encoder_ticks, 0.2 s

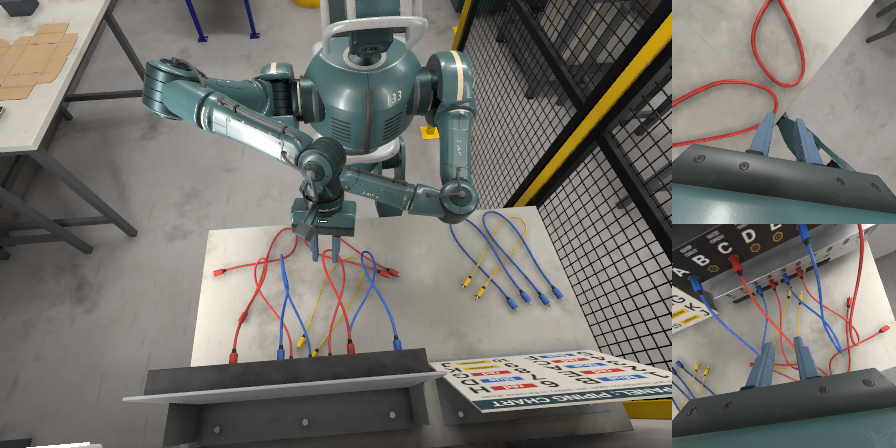R joints 138 29 -117 102 110 -76 73, 478 -124 289, 34 -5 -94, -16 -99 -1, 28. L joints 77 -5 -92 108 73 -75 52, 242 -169 55, -5 -32 -95, -87 -45 19, 28. Torso joints 383. Base. Camera 750 -108 887, -49 1 -87, 7 100 -2
3617,2381,712,3210,3305,1184,2878,28,2928,1988,1003,3273,2878,1193,2637,28,383,0,0,2048

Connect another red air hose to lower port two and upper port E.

3617,2381,712,3210,3305,1184,2878,28,2912,1994,987,3252,2865,1210,2615,28,383,0,0,2048
